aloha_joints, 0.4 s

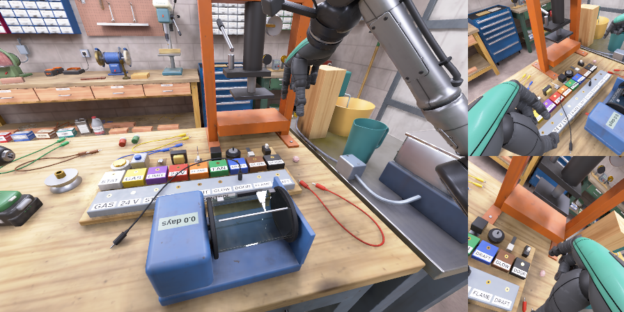R joints 91 33 -43 93 54 -108 39, 563 -164 285, 0 0 -100, 100 0 0, 72, tips 15 -12 123, 15 106 124, 6 44 74, -10 40 66, -22 39 59. L joints 102 73 -39 90 115 -104 25, 394 329 403, -15 -45 -88, -95 31 0, 11, tips 15 -28 124, 15 -65 126, 7 -43 74, -10 -40 66, -22 -39 60. Torso joints 245. Base. Head -3 27. Camera 147 -6 416, 83 -5 -55, -6 -100 1
[1.785, 1.277, -0.680, 1.578, 2.007, -1.813, 0.437, 0.12, 0.015, -0.028, 0.124, 0.015, -0.065, 0.126, 0.007, -0.043, 0.074, -0.010, -0.040, 0.066, -0.022, -0.039, 0.060, 1.580, 0.570, -0.747, 1.630, 0.938, -1.889, 0.688, 0.75, 0.015, -0.012, 0.123, 0.015, 0.106, 0.124, 0.006, 0.044, 0.074, -0.010, 0.040, 0.066, -0.022, 0.039, 0.059, 0.245, 0.000, 0.000, 0.000, -0.059, 0.464]

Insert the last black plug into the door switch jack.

[1.784, 1.281, -0.679, 1.582, 2.009, -1.813, 0.437, 0.11, 0.015, -0.028, 0.124, 0.015, -0.065, 0.126, 0.006, -0.043, 0.074, -0.010, -0.040, 0.066, -0.021, -0.039, 0.059, 1.609, 0.583, -0.775, 1.660, 0.970, -1.904, 0.711, 0.71, 0.015, -0.009, 0.124, 0.015, 0.103, 0.125, 0.006, 0.043, 0.075, -0.010, 0.040, 0.066, -0.021, 0.039, 0.060, 0.245, 0.000, 0.000, 0.000, -0.059, 0.463]
